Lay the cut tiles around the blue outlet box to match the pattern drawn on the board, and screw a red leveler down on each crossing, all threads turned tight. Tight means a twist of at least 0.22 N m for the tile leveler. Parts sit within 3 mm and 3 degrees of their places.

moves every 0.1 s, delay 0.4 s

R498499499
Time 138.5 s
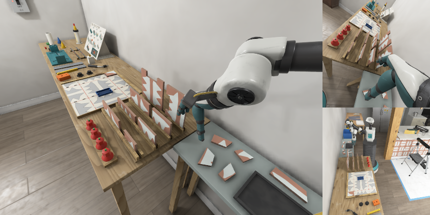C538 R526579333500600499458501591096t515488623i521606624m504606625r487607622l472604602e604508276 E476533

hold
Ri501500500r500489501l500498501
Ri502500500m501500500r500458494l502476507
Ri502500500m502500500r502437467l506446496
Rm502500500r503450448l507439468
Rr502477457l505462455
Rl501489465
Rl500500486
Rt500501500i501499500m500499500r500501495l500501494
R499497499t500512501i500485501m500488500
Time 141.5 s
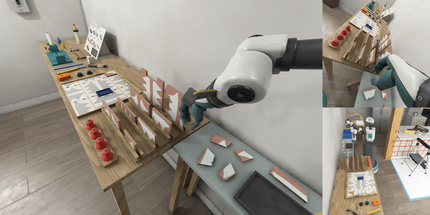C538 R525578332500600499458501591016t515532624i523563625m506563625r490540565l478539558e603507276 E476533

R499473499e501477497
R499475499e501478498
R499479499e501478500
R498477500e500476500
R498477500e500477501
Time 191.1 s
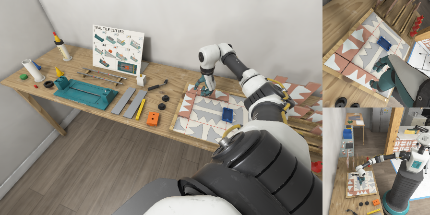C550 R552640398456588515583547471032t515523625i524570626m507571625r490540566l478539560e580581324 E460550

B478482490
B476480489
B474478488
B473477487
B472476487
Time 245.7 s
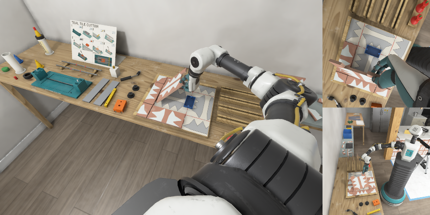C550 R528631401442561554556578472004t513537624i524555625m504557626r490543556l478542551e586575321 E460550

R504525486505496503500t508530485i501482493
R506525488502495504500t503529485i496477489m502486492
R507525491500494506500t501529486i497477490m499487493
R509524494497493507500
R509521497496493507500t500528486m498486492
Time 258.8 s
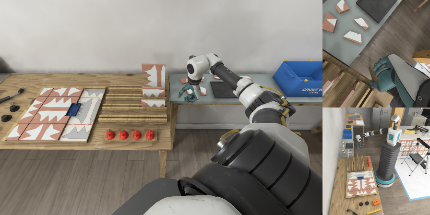C550 R528646390439579501578561512028t515525624i524567625m506567626r490540566l479539559e581586320 E460550

R489505504531465501500t500498500i500501500m500501500r500500501l500500501
R493505505534468498500t500499500
R494506506534473495500i500502501
R491509507531479493500t500500501
R485511505522487494500
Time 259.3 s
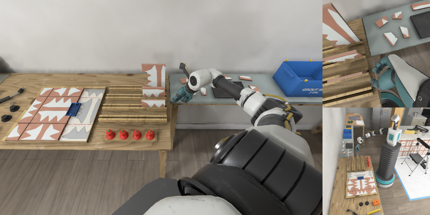C550 R517651391433572484538552576020t515529624i524564625m507564625r490540566l479539560e585589315 E460550

R481512502512494497500
R486506500
R493502500
hold
hold
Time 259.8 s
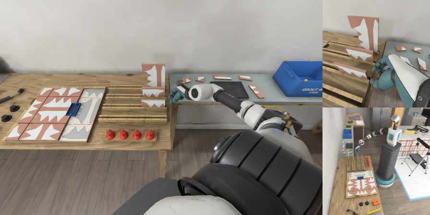C550 R513656395443582497501504600023t515528624i524566626m506565625r490540567l478539560e584595309 E460550

hold
R495501498
R490504498
R486506499
R485506500
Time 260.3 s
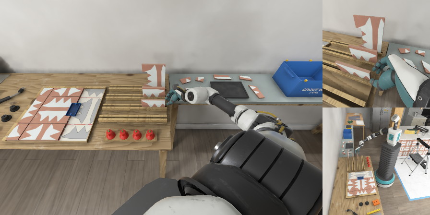C550 R510658395444583499499500600022t515528625i524566626m506565625r490540567l478539560e582599308 E460550

R486506499
R488505499t500506500i500494500m500495500
R492503499
Rt500506500i500494500m500495500
Rt500505500i500494500m500495500
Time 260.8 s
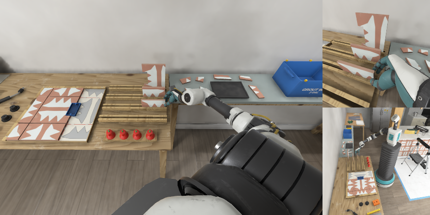C550 R505661395444583499500500600022t515528625i524566626m506565625r490540567l478539560e578603308 E460550

Rt500505500i500494500m500495500
Ri500493499m500495500
Rt500504499i500497499m500499500
Rt500510496i499496498m500498498r500500498l501500499
Rt501516494i498494497m500495497r500500497l501500497
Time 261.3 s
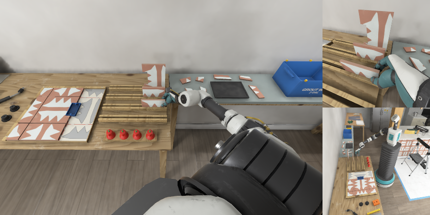C550 R502663395444583499500501600009t515535625i524558626m506559625r490540567l478539560e575606308 E460550

Rt501518493i498491496m499493496
Rr500500497l501500497
Ri498491497r500500497l501500497
Rt502516494r500500497
Rr500500497l500500498
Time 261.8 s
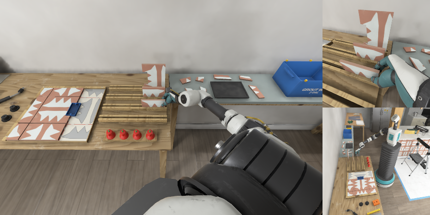C550 R502663395444583499500501600006t515536625i524557626m507557625r490540565l479539559e575606308 E460550

Rr500500497l500500498
R498497499
R494490499500500499500r500501498l500501498
R489482499
R486477499
R485476499500500499500r499501499l500501499
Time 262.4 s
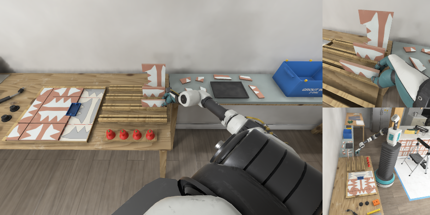C550 R502663395444583499500500600005t515536624i524556626m506557625r490540559l479539554e575606308 E460550

R483476499
R482476499500500499500
R480479499500500499500i498490496m500494498r500501499l500501499
R479481499
R477483499500499499500
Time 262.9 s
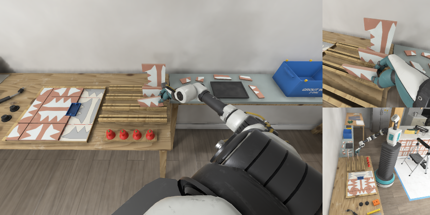C550 R497655395445584499500500600005t515536624i524556626m506556624r490541557l479541552e575604310 E460550

R476484499r500502499
R476486499500500499500
R475488499
R474490499
R474492499500500499500
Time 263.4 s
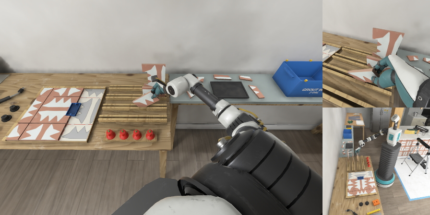C550 R487646395447585499499501600005t515536624i525556626m506556624r490542556l478542551e570605313 E460550

R474494499
R473496498500500499500
R475494498
R477491499501500499500
R483483499
